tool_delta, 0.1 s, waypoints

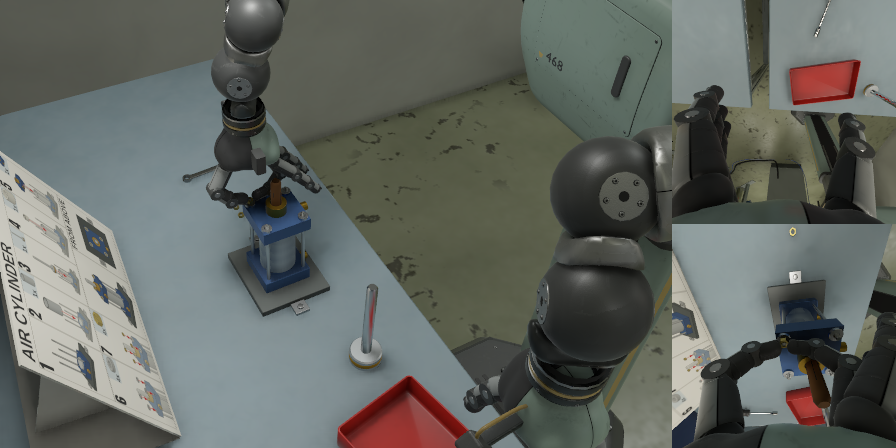R -100 839 854, 1 100 -1, 90 -1 45, 5, tips 0 -12 129, 23 99 132, 0 11 131, -23 99 132. L 193 656 336, 0 100 0, -47 0 88, 126, tips 0 76 145, 23 -74 147, 0 -74 147, -23 -74 147. Base. Camera 996, 3 72 69, 100 -4 0

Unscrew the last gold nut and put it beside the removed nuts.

R500500501500501432495t500507496i500491507m500487492r500492507 L500500500500500500500 B500500500
